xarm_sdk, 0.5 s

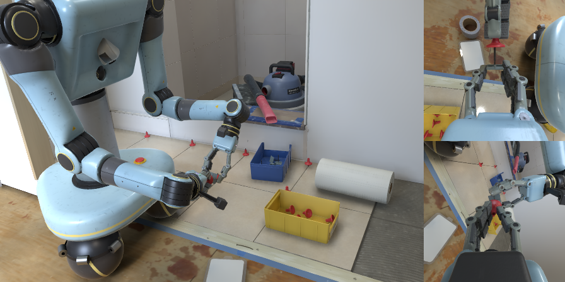R 434 3 333, -24 89 -39, 29 45 84, 10. L 419 64 304, -9 -64 -76, -97 -13 22, 32. Camera 991 -816 888, -49 77 -40, 86 51 -7
right.set_servo_cartesian([434.5, 2.8, 332.6, 115.0, -21.5, -174.4])
right.set_gripper_position(80)
left.set_servo_cartesian([419.2, 64.4, 304.4, 164.2, -37.5, -72.7])
left.set_gripper_position(258)

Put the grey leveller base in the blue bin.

right.set_servo_cartesian([438.0, -10.1, 337.9, 115.2, -21.6, -174.4])
right.set_gripper_position(57)
left.set_servo_cartesian([418.5, 68.9, 303.0, 164.4, -37.2, -73.0])
left.set_gripper_position(162)
